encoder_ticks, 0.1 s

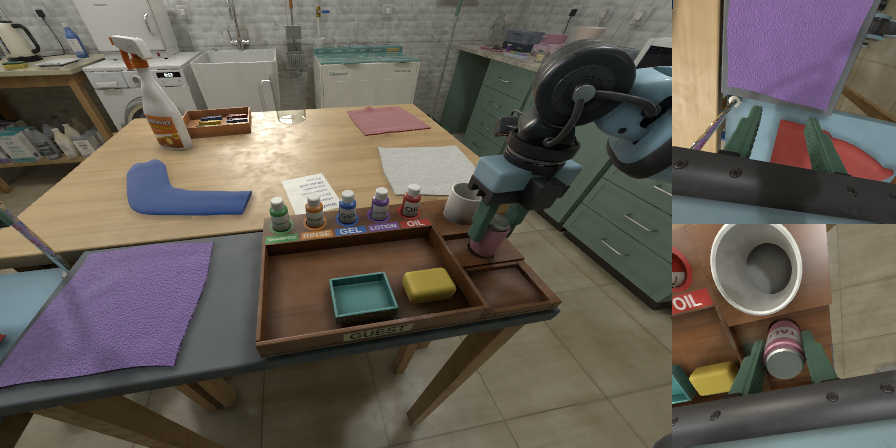R joints 139 59 -89 111 -78 99 -128, 481 -297 64, 0 0 -100, 2 -100 0, 39. L joints 144 59 -81 102 106 -113 -43, 481 341 149, -1 0 -100, -100 -1 1, 49. Torso joints 280. Base. Head -9 42. Camera 235 -13 337, 73 -11 -67, -15 -99 0
3633,2719,1034,3311,1157,3178,594,39,3688,2725,1122,3205,3254,766,1556,49,280,0,0,2048,1948,2526

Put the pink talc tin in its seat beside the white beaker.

3627,2721,1032,3315,1152,3172,595,36,3688,2725,1122,3205,3254,766,1556,49,280,0,0,2048,1948,2526
